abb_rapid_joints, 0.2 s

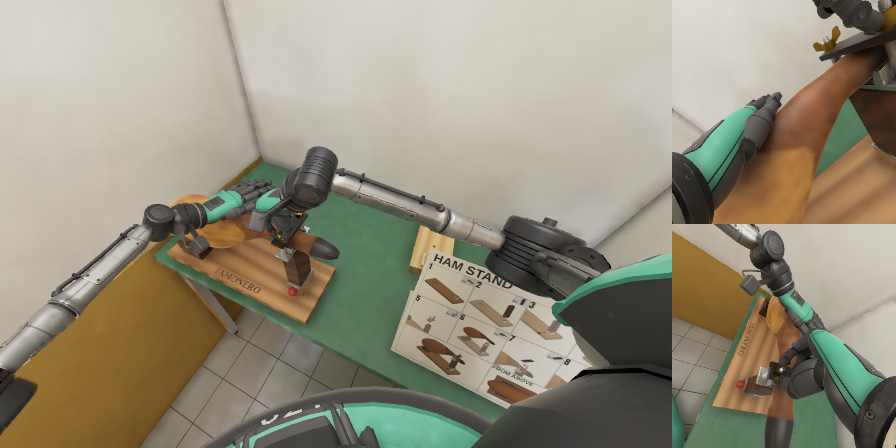R joints 45 31 -57 111 40 -74 27, 440 -2 302, -1 0 -100, 80 60 -1, 4, tips 12 33 124, 17 61 125, 6 44 70, -10 40 62, -21 40 55. L joints 43 29 -52 64 107 -35 -66, 592 66 217, 25 -39 -89, -49 74 -46, 28, tips 51 -105 74, 27 -144 97, 4 -153 102, -18 -145 98, -40 -123 86. Torso joints 447. Base. Head -16 48. Camera 72 -22 725, 64 -18 -74, -27 -96 0
T_ROB_R: MoveAbsJ [45.1,31.3,-57.3,111.3,40.0,-73.8,27.1], vmax, fine, tool0;
T_ROB_R: g_MoveTo 3.8;
T_ROB_R: Set_thumb [11.7,33.5,123.5];
T_ROB_R: Set_index [16.7,60.7,124.7];
T_ROB_R: Set_middle [6.4,43.8,69.6];
T_ROB_R: Set_ring [-9.8,40.2,61.5];
T_ROB_R: Set_little [-20.7,39.7,55.3];
T_ROB_L: MoveAbsJ [43.2,28.6,-52.2,63.8,107.1,-34.9,-66.4], vmax, fine, tool0;
T_ROB_L: g_MoveTo 27.9;
T_ROB_L: Set_thumb [50.8,-105.4,73.9];
T_ROB_L: Set_index [26.6,-143.6,97.0];
T_ROB_L: Set_middle [4.1,-153.0,101.7];
T_ROB_L: Set_ring [-17.8,-144.9,97.7];
T_ROB_L: Set_little [-39.7,-122.7,85.6];
Set_torso [447.0];
Set_base [0.0,0.0,0.0];
Set_head [-15.9,48.0];

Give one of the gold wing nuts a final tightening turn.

T_ROB_R: MoveAbsJ [44.8,29.1,-57.7,111.7,33.2,-78.8,36.9], vmax, fine, tool0;
T_ROB_R: g_MoveTo 0.0;
T_ROB_R: Set_thumb [18.3,44.0,120.6];
T_ROB_R: Set_index [17.6,50.2,121.7];
T_ROB_R: Set_middle [6.4,43.8,67.4];
T_ROB_R: Set_ring [-9.8,40.2,58.8];
T_ROB_R: Set_little [-20.5,39.8,54.1];
T_ROB_L: MoveAbsJ [41.9,27.2,-51.1,61.5,108.2,-34.9,-70.9], vmax, fine, tool0;
T_ROB_L: g_MoveTo 28.6;
T_ROB_L: Set_thumb [51.8,-104.6,74.5];
T_ROB_L: Set_index [26.7,-143.1,97.4];
T_ROB_L: Set_middle [4.2,-152.9,102.4];
T_ROB_L: Set_ring [-17.2,-144.7,97.5];
Set_base [0.0,-0.1,0.0];
